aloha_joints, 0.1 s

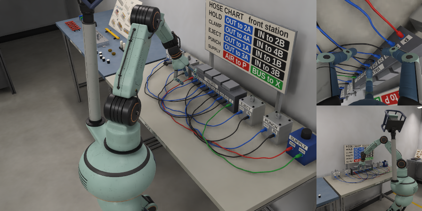R joints -38 27 101 -35 41 59, 470 278 108, 33 -13 -93, 94 10 32, 67, tips 0 -41 143, 36 21 144, -36 21 143. Torso joints 291. Base. Camera -381 -1052 1004, 37 74 -56, 87 -48 -7
[-0.669, 0.478, 1.757, -0.613, 0.713, 1.031, 0.47, 0.000, -0.041, 0.143, 0.036, 0.021, 0.144, -0.036, 0.021, 0.143, 0.291, 0.000, 0.000, 0.000]

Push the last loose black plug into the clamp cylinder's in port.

[-0.610, 0.395, 1.867, -0.629, 0.713, 1.105, 0.47, 0.000, -0.042, 0.143, 0.037, 0.021, 0.143, -0.036, 0.021, 0.143, 0.291, 0.000, 0.000, 0.000]
